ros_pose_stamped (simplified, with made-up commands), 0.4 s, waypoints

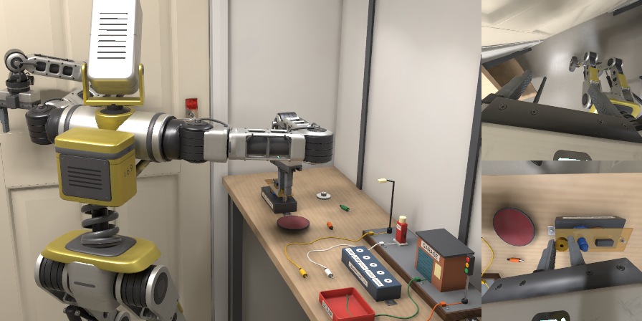R 390 -365 73, 0 0 -100, 69 72 0, 24. L 168 384 245, 0 0 -100, 0 -100 0, 110. Base. Camera -1456 -842 846, 89 30 -34, 32 -95 1
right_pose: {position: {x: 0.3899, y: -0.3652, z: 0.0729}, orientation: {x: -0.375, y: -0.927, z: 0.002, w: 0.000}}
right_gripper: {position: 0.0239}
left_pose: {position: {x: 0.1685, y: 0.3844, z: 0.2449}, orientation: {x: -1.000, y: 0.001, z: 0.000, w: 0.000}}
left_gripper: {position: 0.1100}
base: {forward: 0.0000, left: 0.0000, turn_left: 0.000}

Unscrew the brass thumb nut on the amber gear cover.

right_pose: {position: {x: 0.3897, y: -0.3654, z: 0.0729}, orientation: {x: 0.011, y: -1.000, z: 0.002, w: -0.001}}
right_gripper: {position: 0.0000}
left_pose: {position: {x: 0.1685, y: 0.3844, z: 0.2450}, orientation: {x: -1.000, y: 0.001, z: 0.000, w: 0.000}}
